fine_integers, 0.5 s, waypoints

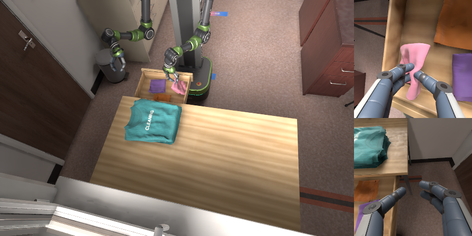R 565 -379 921, 70 -1 -72, 1 -100 2, 27, tips 0 -23 146, 12 21 146, -12 22 147. L 509 17 767, 20 33 -92, 6 -94 -33, 0, tips 0 7 146, 12 -6 148, -12 -6 147. Base. Camera 1397 365 2022, -41 -19 -89, -20 97 -11
56478,-37858,92139,28960,296,11751,2729,0,-2287,14558,1151,2116,14631,-1152,2188,14679,50912,1725,76677,-27856,-374,-2983,0,0,706,14560,1152,-585,14761,-1151,-569,14735,0,0,0

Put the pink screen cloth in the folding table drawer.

56443,-37825,92144,29005,251,11775,2774,0,-2302,14564,1152,2105,14637,-1152,2266,14696,51039,-1313,74677,-26907,-255,-2901,42,0,-978,13724,1151,860,14029,-1151,801,14071,-14,-29,-2
